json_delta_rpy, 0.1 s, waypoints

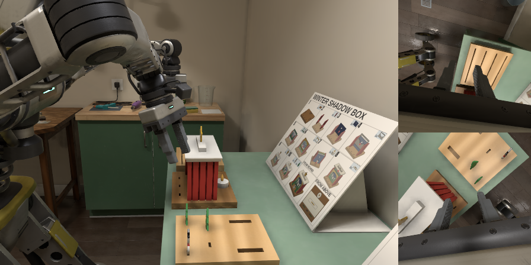R 409 -94 171, 33 -12 -94, -57 -81 -10, 48. L 414 336 190, 0 0 -100, 100 -6 0, 34. Base. Camera 359 -724 409, 14 95 -29, 99 -14 2

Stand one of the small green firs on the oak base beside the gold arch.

{"right": {"position": {"x": 5.7, "y": -25.1, "z": -22.4}, "rotation": {"roll": -5.1, "pitch": -3.2, "yaw": 15.9}}, "left": {"position": {"x": 0.3, "y": -0.1, "z": -0.2}, "rotation": {"roll": 0.6, "pitch": 0.7, "yaw": 0.0}}, "base": {"forward": -0.7, "left": 0.0, "turn_left": 0.0}}
